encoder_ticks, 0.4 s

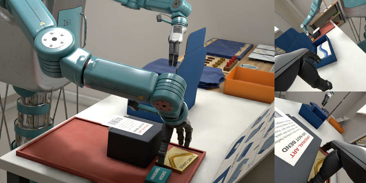R joints 61 38 -46 47 95 -75 -80, 570 -330 828, 0 2 -100, 30 95 2, 96, tips 15 -18 119, 21 112 121, 4 113 122. L joints 69 60 -66 100 104 -65 -49, 468 240 932, 0 0 -100, -17 98 0, 75, tips 15 -2 124, 21 -91 125, 4 -92 125. Torso joints 301. Base. Camera 649 -1209 1281, -20 93 -32, 97 24 9
2741,2484,1521,2583,3126,1194,1135,96,15,-18,119,21,112,121,4,113,122,2837,2733,1293,3183,3228,1308,1487,75,15,-2,124,21,-91,125,4,-92,125,301,0,0,2048

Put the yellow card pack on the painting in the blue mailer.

2736,2476,1523,2567,3124,1201,1121,96,15,-19,119,21,112,121,4,113,122,2837,2733,1293,3183,3228,1308,1487,75,15,-2,124,21,-92,125,4,-92,125,301,0,0,2048
